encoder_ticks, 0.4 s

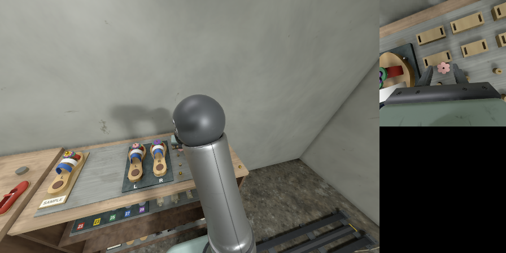R joints -26 23 -23 116 19 19 1, 574 52 46, 42 0 -91, -18 -98 -9, 50. Torso joints 464. Base. Camera 17 129 624, 77 -19 -60, -24 -97 0
1752,2308,1788,3372,2267,2259,2062,50,464,0,0,2048

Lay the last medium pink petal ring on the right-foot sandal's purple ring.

1773,2325,1812,3380,2282,2231,2046,50,464,0,0,2048
